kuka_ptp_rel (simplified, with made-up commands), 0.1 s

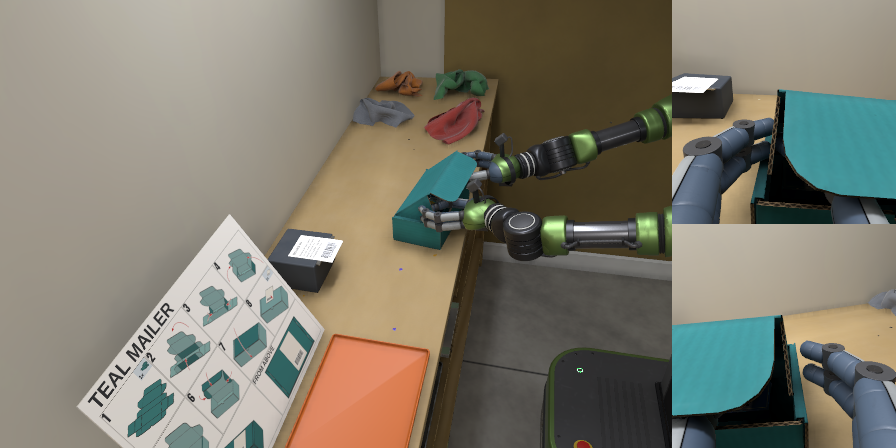R joints -21 -19 96 123 -11 -29, 533 -101 954, 98 -16 -15, -16 -99 0, 30, tips 0 -24 145, 12 23 147, -12 24 147. L joints -5 -12 90 94 -45 -6, 570 90 952, 98 -17 -14, -17 -99 0, 0, tips 0 -1 142, 12 -15 146, -12 -17 145. Torso joints 725. Base. Camera 388 1133 1674, 30 -76 -58, -95 -30 -10

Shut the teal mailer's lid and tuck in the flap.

R: PTP_REL {A1 -0.92, A2 -1.12, A3 0.96, A4 4.12, A5 0.58, A6 -3.98}
R: GRIP(28.0)
